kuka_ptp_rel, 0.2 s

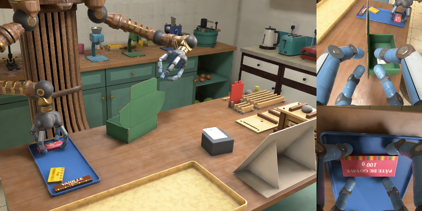R joints 86 61 -107 119 57 -90 5, 500 -404 26, 0 0 -100, 85 53 0, 97, tips 0 -58 179, 59 0 178, 0 58 179, -58 0 179. L joints 62 67 -81 94 119 -68 71, 714 184 298, 7 -86 -50, -68 -41 61, 37, tips 0 28 179, 28 0 179, 0 -28 179, -27 0 179. Torso joints 368. Base. Camera 1764 -1063 807, -61 69 -39, 75 67 2

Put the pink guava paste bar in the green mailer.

R: PTP_REL {A1 0.04, A2 -0.14, A3 -0.27, A4 -0.30, A5 -0.24, A6 0.28, A7 -0.16}
L: GRIP(37.0)
